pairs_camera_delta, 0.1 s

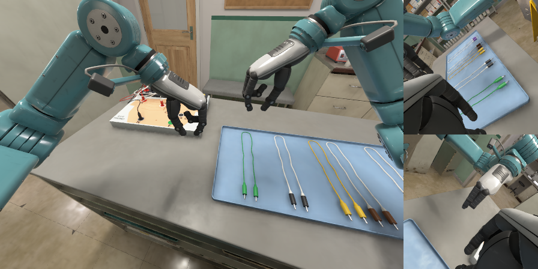R 138 -71 334, 1 74 67, -100 1 0, 10, tips 15 29 125, 15 64 126, 7 44 74. L -29 -8 329, 0 73 69, -100 0 0, 7, tips 15 -31 125, 15 -63 125, 7 -44 74. Base. Head 0 43. Camera 390, 0 -73 -68

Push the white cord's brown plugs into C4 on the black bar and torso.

R: position x=+0 y=+0 z=+0 grip=+1 thumb thumb_x=+0 thumb_y=+0 thumb_z=+0 index index_x=+0 index_y=+0 index_z=+0 middle middle_x=+0 middle_y=+0 middle_z=+0 | L: position x=+0 y=+0 z=+0 grip=+1 thumb thumb_x=+0 thumb_y=+0 thumb_z=+0 index index_x=+0 index_y=-1 index_z=+0 middle middle_x=-1 middle_y=+1 middle_z=+0 | base forward=-22 left=-60 turn_left=-1.8 | head pan=+0.1 tilt=-0.1
